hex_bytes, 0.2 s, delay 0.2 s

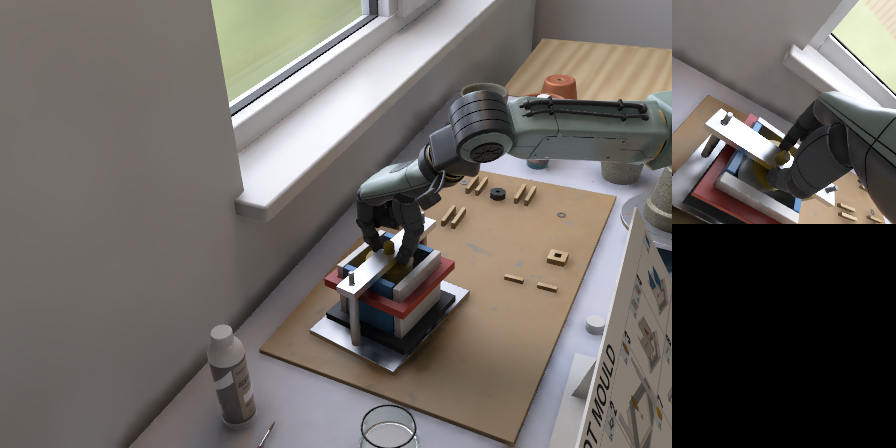R 37 587 823, -2 100 4, -78 -5 63, 14, tips 20 33 149, 21 79 150, 8 54 76, -13 52 67. Camera 1478, -4 55 84, 100 7 0

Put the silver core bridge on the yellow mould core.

7FF8067A5800800800D987F97F08017FE80F804800800800800800800
